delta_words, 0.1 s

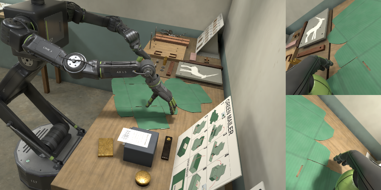R 145 636 898, -11 99 1, 99 11 -1, 96, tips 15 -12 123, 21 106 124, 4 106 125, -13 107 122, -28 104 102. L 59 638 1281, -11 99 -3, -97 -11 -22, 96, tips 15 12 123, 21 -106 124, 4 -106 125, -13 -107 122, -28 -104 102. Base. Camera 1507, 5 54 84, 99 -10 0

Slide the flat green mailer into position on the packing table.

R right 1 down 21 near 1 tipaway 0t500500500i500500500m500500500r500500500l500500500 L down 21 near 1 tipaway 0 B500500500
